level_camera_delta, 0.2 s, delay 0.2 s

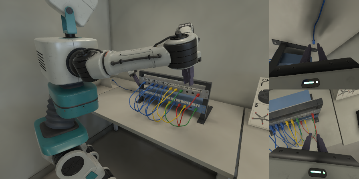R 282 250 748, 23 97 12, 48 0 -88, 23. L 47 459 1284, 50 87 -4, 8 0 100, 26. Base. Camera 530, 0 36 93, 100 0 0

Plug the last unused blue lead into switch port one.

R500500500 L503504500500501500500 B500500500
